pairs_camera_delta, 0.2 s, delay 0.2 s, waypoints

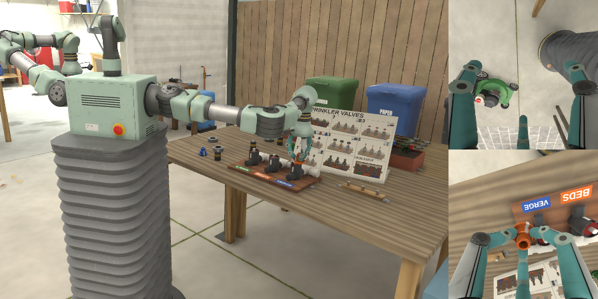R 300 27 1494, -2 95 32, -4 -32 94, 26, tips 0 -20 145, 18 11 146, -19 10 145. L -702 -264 1758, -2 95 32, 97 9 -22, 142, tips 0 82 147, 71 -41 147, -71 -41 147. Base. Camera 644, 2 -95 -32

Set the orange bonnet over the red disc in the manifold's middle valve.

R: position x=-58 y=-66 z=+96 rotation rx=+0.2 ry=-16.7 rz=-5.7 grip=-15 thumb thumb_x=+0 thumb_y=+13 thumb_z=-6 index index_x=-17 index_y=-9 index_z=-9 middle middle_x=+16 middle_y=-9 middle_z=-8 | L: position x=-1 y=+0 z=+0 rotation rx=+0.0 ry=+0.0 rz=-0.1 | base forward=+0 left=+0 turn_left=+0.0
